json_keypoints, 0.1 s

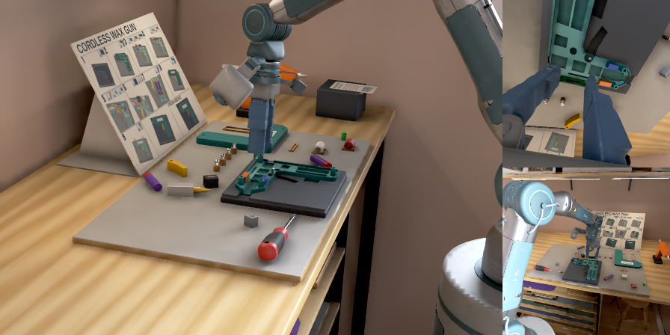R 558 -202 86, 0 13 -99, 3 99 13, 42. Base. Camera 201 1349 628, 22 -91 -35, -97 -25 5
{"arm": {"points": [557.5, -218.1, 204.9, 557.1, -233.1, 81.8, 559.0, -171.3, 90.1]}, "base": [0.0, 0.0, 0.000]}

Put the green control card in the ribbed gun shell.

{"arm": {"points": [559.4, -207.5, 189.4, 559.3, -217.8, 66.8, 561.0, -163.7, 74.4]}, "base": [0.0, 0.1, 0.000]}
